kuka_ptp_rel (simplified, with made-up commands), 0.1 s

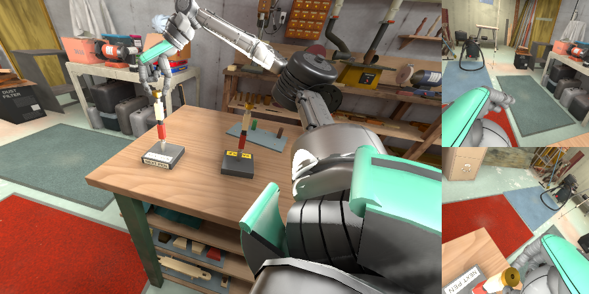R joints 131 60 -107 69 123 -80 -37, 558 -354 1166, -2 -1 -100, 67 74 -2, 12, tips 15 28 124, 15 66 126, 7 44 69, -10 40 62, -21 40 56. L joints 86 47 -42 134 55 -91 108, 448 54 1235, 38 -65 -66, -91 -38 -15, 96, tips 15 12 123, 21 -106 124, 4 -106 125, -13 -107 122, -28 -104 102. Torso joints 249. Base. Head -52 30. Camera 109 -71 1320, 47 -68 -56, -78 -62 9

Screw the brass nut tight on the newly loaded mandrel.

R: PTP_REL {A1 2.50, A2 1.62, A3 -1.53, A4 5.75, A5 -8.27, A6 1.77, A7 15.49}
R: GRIP(0.0)
L: PTP_REL {A1 0.01, A2 0.01, A3 0.03, A4 0.05, A5 0.02, A6 -0.03, A7 0.03}
